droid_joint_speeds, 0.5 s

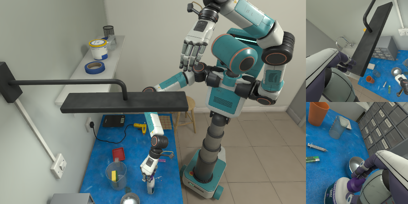R joints 65 40 -84 90 37 -58 63, 606 -156 145, 0 1 -100, 100 0 0, 31, tips 15 24 122, 24 68 123, 6 71 123, -9 31 78, -18 32 70. L joints 153 -2 -100 49 115 -98 51, 444 -82 811, 0 0 -100, -100 0 0, 93, tips 15 10 122, 21 -103 119, 4 -105 123, -13 -106 119, -28 -102 98. Torso joints 491. Camera 1004 165 1108, -62 -46 -63, -59 81 -1

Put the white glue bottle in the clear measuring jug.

[0.00, 0.00, 0.00, -0.01, 0.00, 0.01, 0.00, 0.89, 0.001, 0.011, -0.001, -0.001, -0.007, -0.001, 0.000, -0.011, 0.000, 0.000, 0.000, 0.000, -0.001, -0.001, -0.002, 0.00, 0.00, 0.00, 0.00, 0.00, 0.00, 0.00, 0.00, 0.000, 0.000, 0.000, 0.000, 0.000, 0.000, 0.000, 0.000, 0.000, 0.000, 0.000, 0.000, 0.000, 0.000, 0.000, 0.000]
